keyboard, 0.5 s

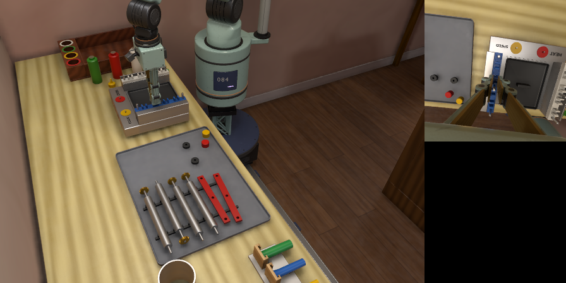R -222 844 1154, 0 100 0, -40 0 92, 13. Base. Camera 980, 0 68 73, 100 0 0

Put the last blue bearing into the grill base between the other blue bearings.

> f9 x13
